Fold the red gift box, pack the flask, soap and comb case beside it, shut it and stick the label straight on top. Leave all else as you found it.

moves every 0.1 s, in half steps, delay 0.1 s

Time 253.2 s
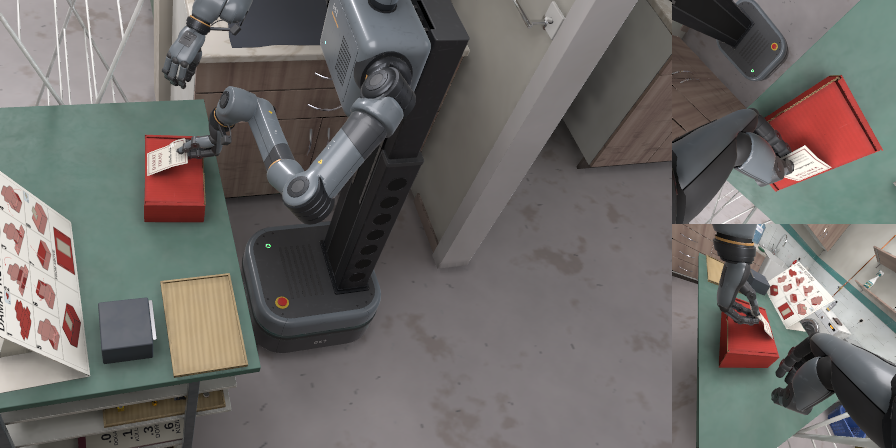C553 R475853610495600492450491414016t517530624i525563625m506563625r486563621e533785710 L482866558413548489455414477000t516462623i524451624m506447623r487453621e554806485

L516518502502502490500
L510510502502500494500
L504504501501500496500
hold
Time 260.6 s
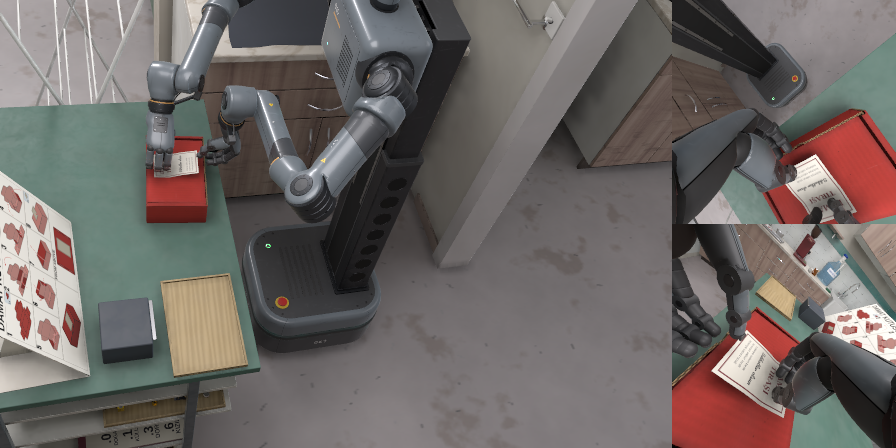C553 R468874556494600498507499400014t517533623i525563625m506563625r486563621e502809660 L495868559428569492434429475018t517471623i525436624m506436624r486436621e553803484

hold
R496532505t497496501
L492504497
Rt497495501 L489506496
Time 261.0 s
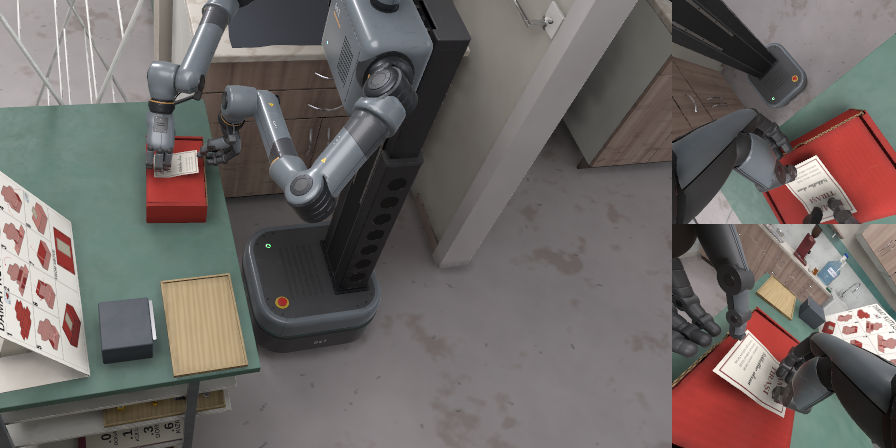C553 R468874556494600499507499400014t517533623i525563624m506563625r486563621e502809660 L494868559428569492434429475018t517471623i525436624m506436624r486436621e553803484

L489506496
Rt497494501 L491504497
hold
Rt497493502
L494504498
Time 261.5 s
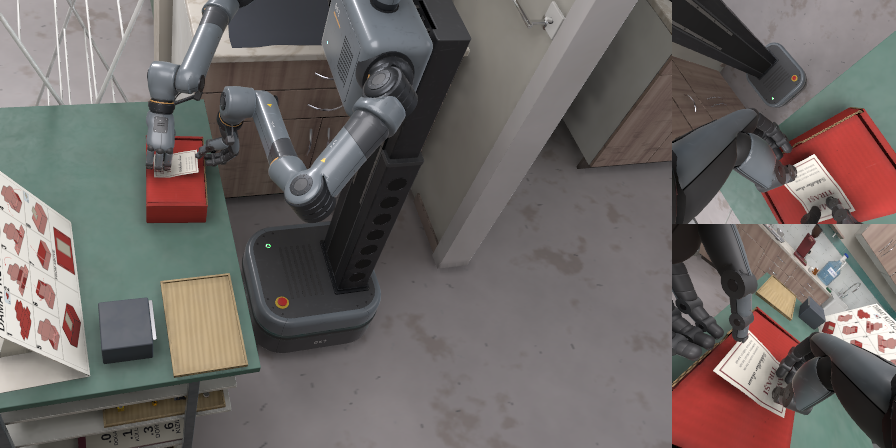C553 R468874556494600499507499400014t517532623i525563624m506563625r486563621e502809660 L494869559428569492434429475018t517471623i525436624m506436624r486436621e552803484

Rt497493502i500501501 L506510500497502501500
Rt497492502 L526520503493508506500
L536530507491512512500
Rt497492501 L529538508493510514500
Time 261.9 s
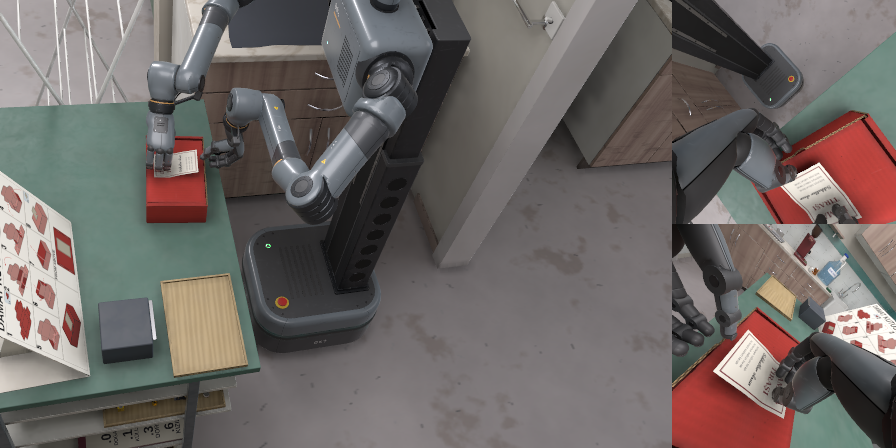C553 R468874556494600499508499400014t517532624i525563625m506563625r486563621e502809659 L498871560426567493436426480018t517471623i525436624m506436624r486436621e554804484

Ri500501500 L514546507495506513500
Rt497491501 L500554506497502514500
L490552505498500510500
L485540501
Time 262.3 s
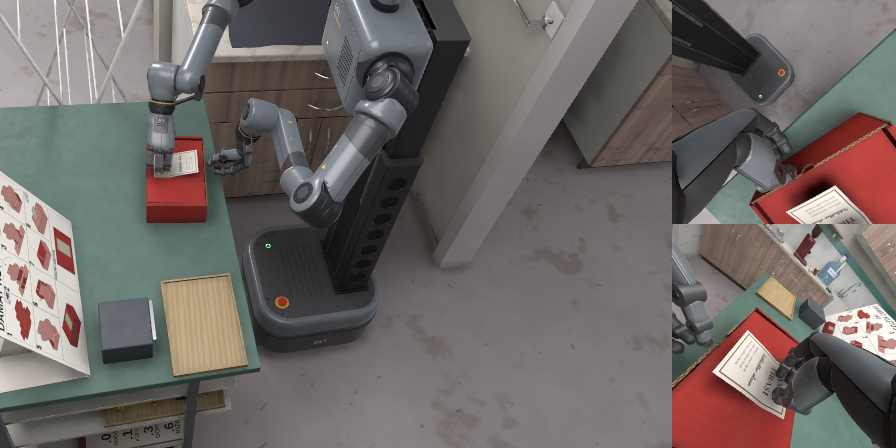C553 R469874556494600499508499400015t517531623i525562625m506563625r486563621e502809659 L501881562419558493443419485018t517471623i525436624m506436624r486436621e557810486

L484524498499500502500
Ri500502500
Rt498491502
L491504497
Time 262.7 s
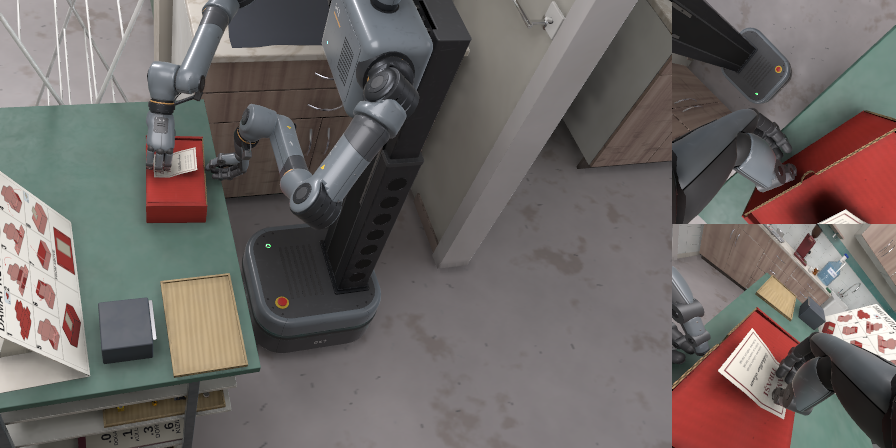C553 R468874556494600499508499400015t516531623i525563624m506563625r486563621e502809659 L500884562418556493445418485017t517469623i525436624m506436624r486436621e557813487

Lt500502501
R496530505t498490502
R500524500505500498500 Lt500503501
R507518494509500499500
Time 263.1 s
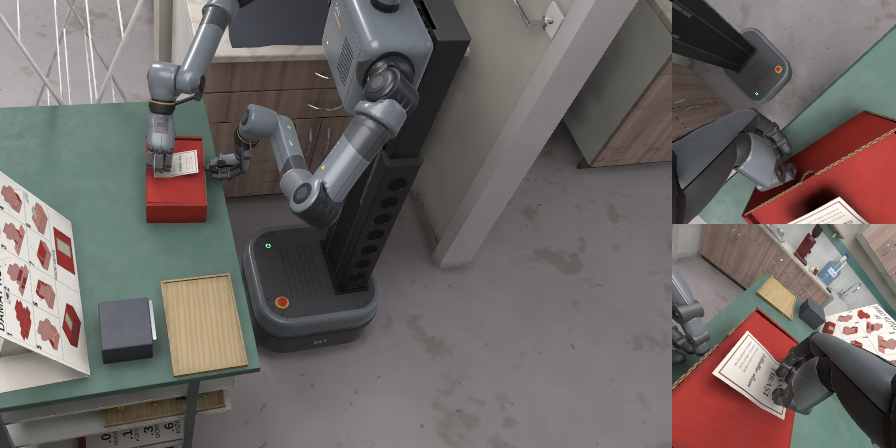C553 R469874555494600500508501400016t515530624i525564624m506563625r486563621e502809659 L500884562418556493445418485016t517468623i525436624m506436624r486436621e557813487

R514516492509500499500t500491502i500500501 Lt499504501
R521514495507500498500i500501501 Lt499505501
R532514501t503496501i500503501
R538514506503500499500t502503499 Lt500507501
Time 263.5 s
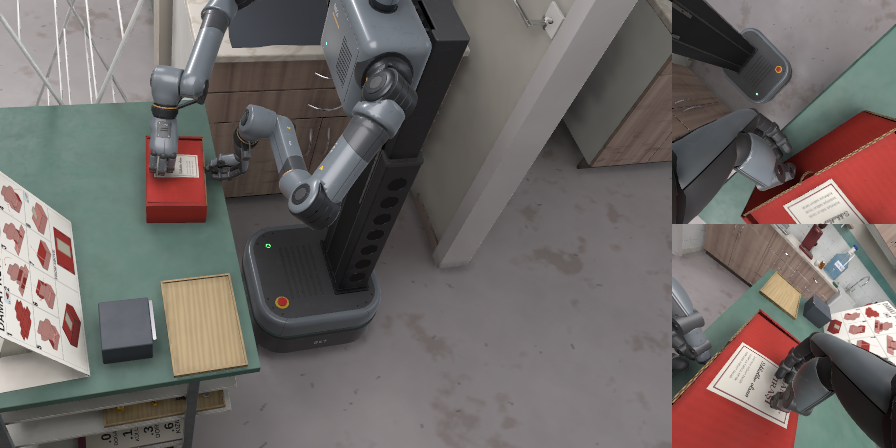C553 R473874554494600505507505400023t515522625i525560624m506563625r486563621e502809657 L500885562418557493445418485015t517468623i525436624m506436624r486436621e557813487

R540514508t502507498i500505501
R540514508t502508498i500505502 Lt500508501
R540512508t501505499i500506502
R539514510 Lt499508502
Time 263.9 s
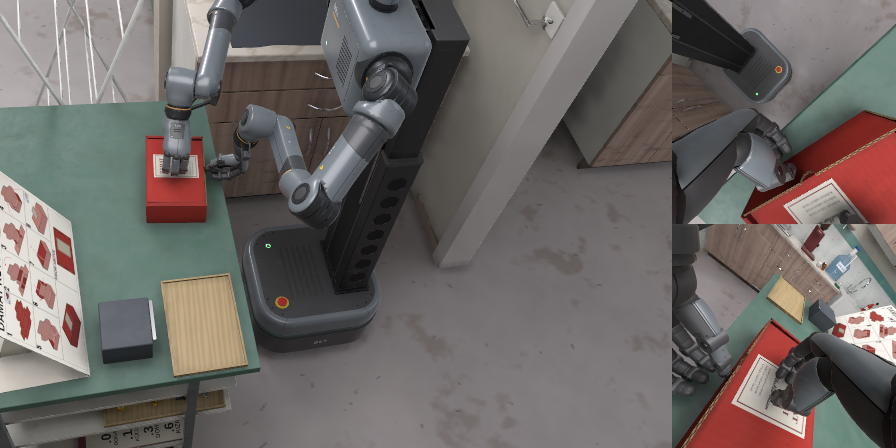C553 R481874555494600505507505400016t517530624i525561624m506563625r486563621e504811661 L499885562418557493445418485016t517469623i525436624m506436624r486436621e557813487

R539514510i501506502 Lt499508502
R535514509 Lt499509502
R523514506i501506501
hold
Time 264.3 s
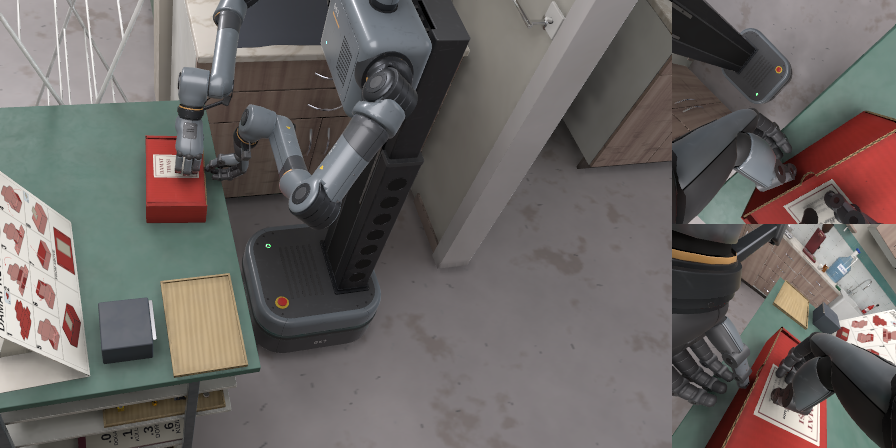C553 R487874556494600504507505400016t517530624i525562625m506563625r486563621e505812663 L500885562418557493445418485016t517469623i525436624m506436624r486436621e557813487

Lt499509502
Lt499510502
hold
R501514503
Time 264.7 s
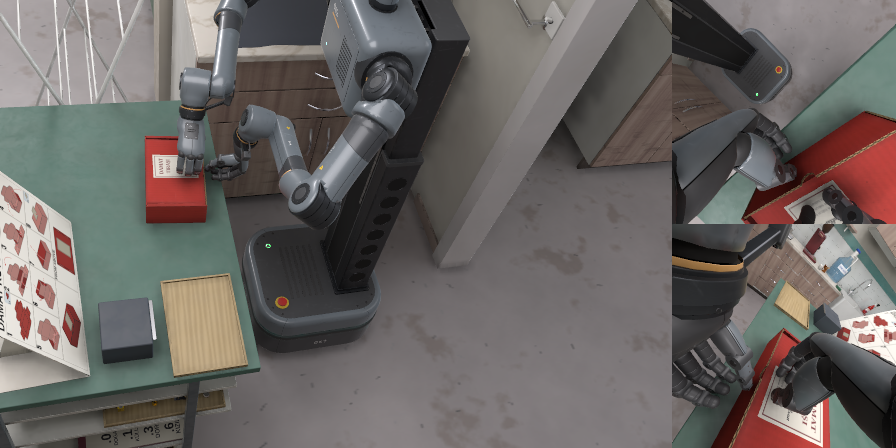C553 R487874556494600504507505400016t517530624i525563624m506563625r486563621e506813664 L500885562418557493444418485018t517470624i525436624m506436624r486436621e557813487

R496498501500500500500
R489490502503500499500i500505502
R473486505500500500500i500502501
R449492507i500497499 Lt500501499
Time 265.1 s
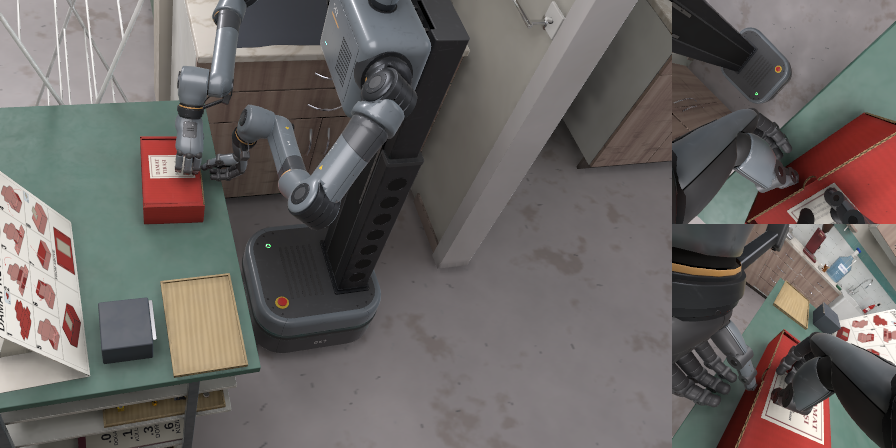C553 R485873556494600505507505400019t517530624i525568626m506563625r486563621e505811664 L498885561418557493445418485025t516478625i525436624m506436624r486436621e557812487

R428498510497500501500i500495499 Lt501497499
R422498510496500501500 Lt501495499
R429504508496500499500 Lt501494499
R454516504
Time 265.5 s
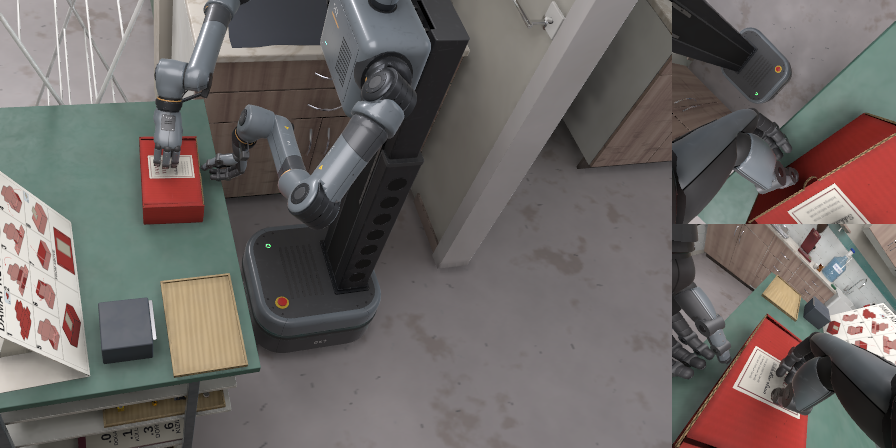C553 R469873558495600502507503400016t517530624i525563625m506563625r486563621e502808662 L498885561418557493445418485021t517474624i525436624m506436624r486436621e557812487

R480524501
R497516503499500502500 L502500501
R498516506 Lt500499500
Rt499500500i500502500
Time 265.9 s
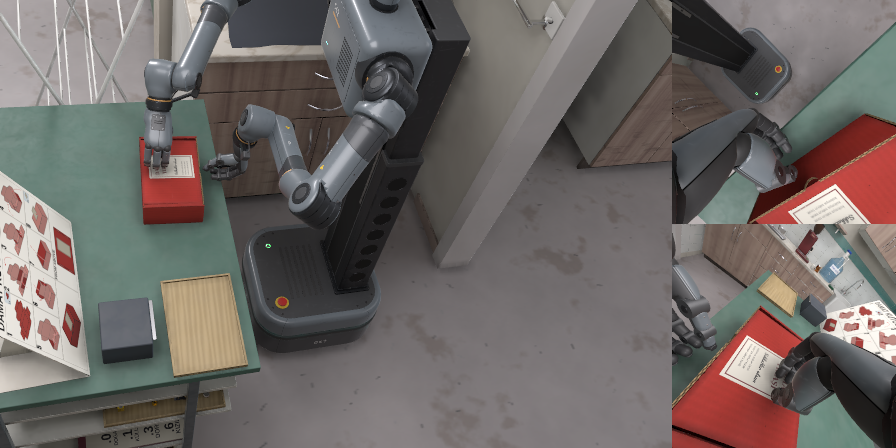C553 R467874558494600501507501400015t517531623i525561624m506563625r486563621e502808660 L499885562418557493445418485019t517471624i525436624m506436624r486436621e557812487

hold
Ri500503501
R499514504
R502514505
R517514506i500503501
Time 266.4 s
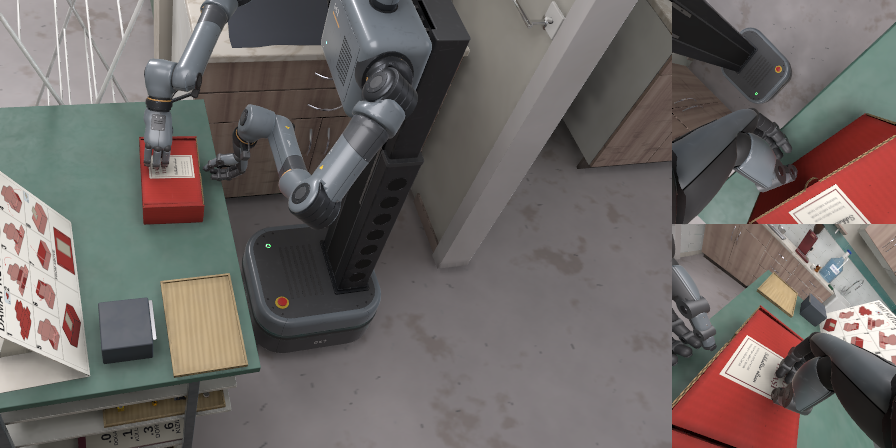C553 R467874558494600501507501400015t517531623i525562624m506563625r486563621e502809661 L499885562418557493445418485018t517471624i525436624m506436624r486436621e557812487

R531514509
R543514509i500504501
R545514510
R546514508
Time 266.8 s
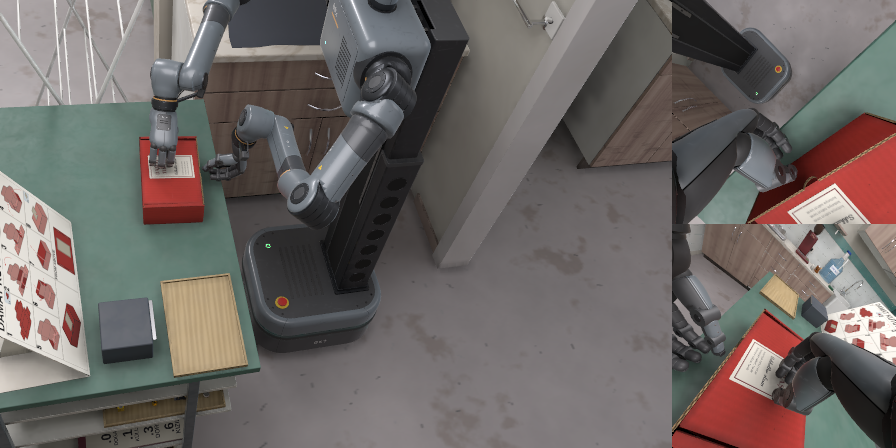C553 R472874559494600501507501400015t516531623i525562624m506563625r486563621e504810664 L499885562418557493445418485018t517471624i525436624m506436624r486436621e557812487

R544512508
R543512509
R543512509t501499500i500504501
R546512508
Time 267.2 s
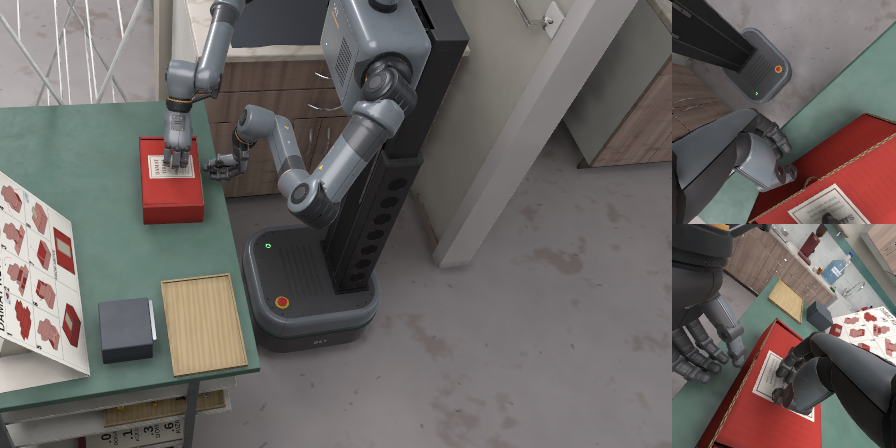C553 R481874560494600501507501400016t516531623i525563624m506563625r486563621e507812668 L499885561418557493445418485018t517471624i525436624m506436624r486436621e557812487

R540512508
R525512507
hold
hold
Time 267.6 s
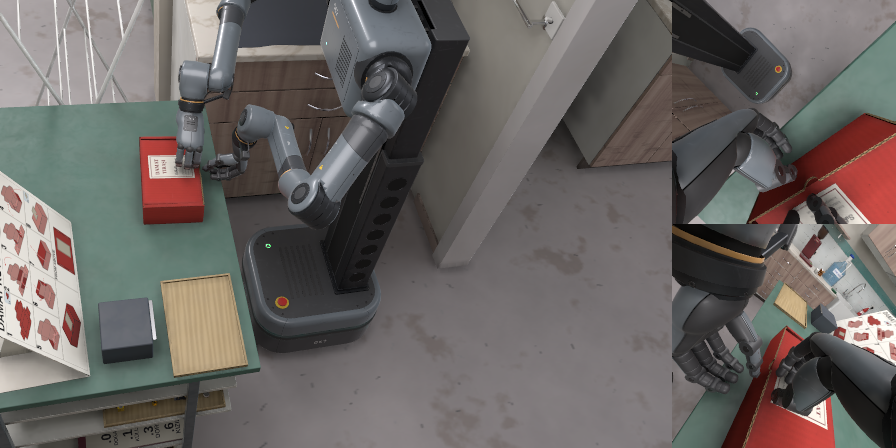C553 R487875561494600501507501400017t517530623i525564625m506563625r486563621e508813670 L499885562418557493445418485018t517471624i525436624m506436624r486436621e557812487

Rt500501500
R504512501499500497500
R500512500494498498500
R496512501494498500500i500503501
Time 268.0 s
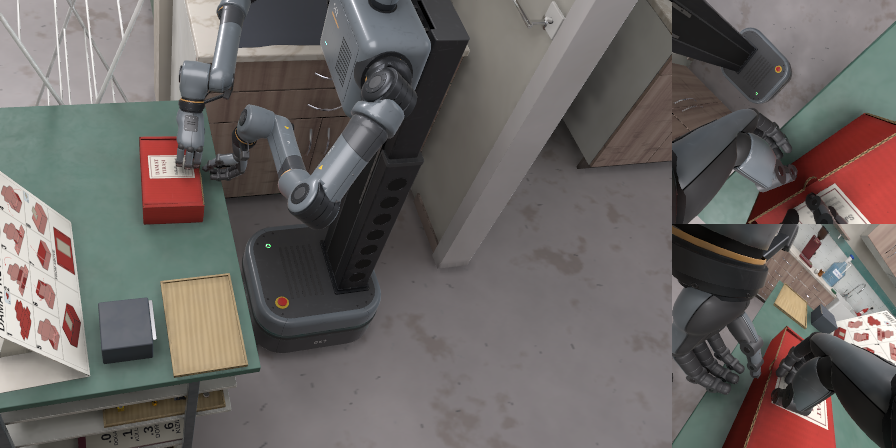C553 R487875561495600500507500400017t517530623i525563625m506563625r486563621e508813670 L499885562418557493445418485018t517471624i525436624m506436624r486436621e557812487

R488512498494500500500i500501501
R476512496i500498500
R464512493i500497499
R458512493t498500501
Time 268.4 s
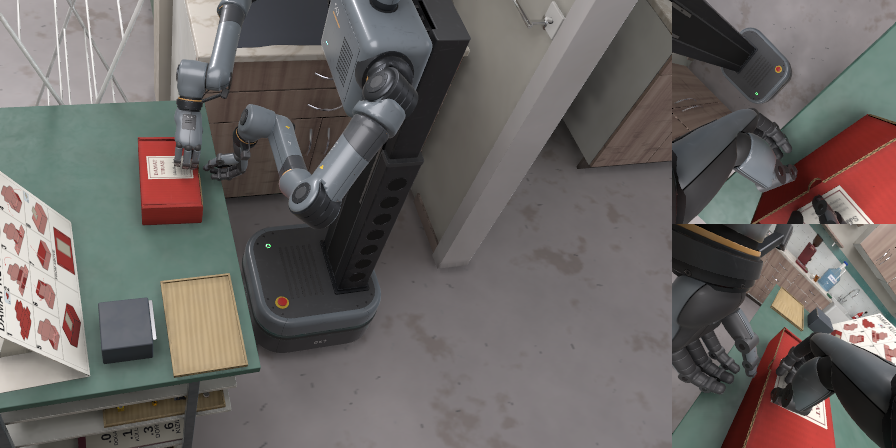C553 R484875561495600496508496400016t519532623i525565626m506563625r486563621e508812669 L499885562418557493445418485018t517471624i525436624m506436624r486436621e557812487

R458512493
R460512494t497497501
R457512495t496496501
R457512495t496495501
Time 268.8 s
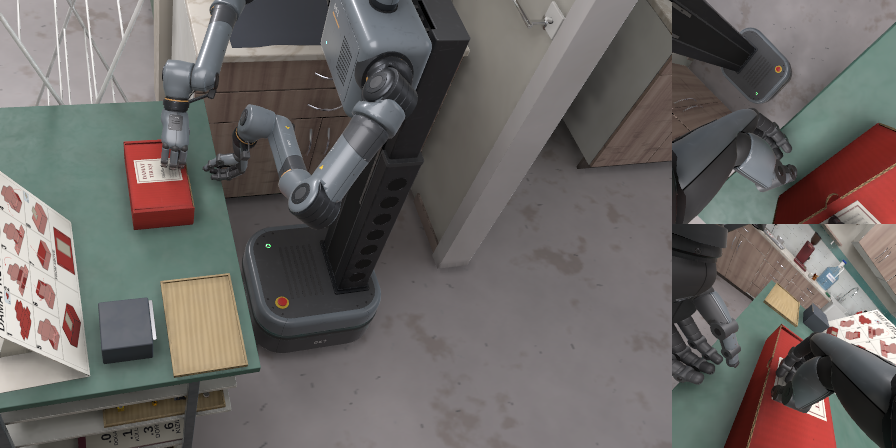C553 R475875559495600495508496400013t519534623i525563625m506563625r486563621e505811665 L499885562418557493445418485018t517471624i525436624m506436624r486436621e557812487

R457512495t496494501
R469512497t496494501
Rt496494501
Rt497494501
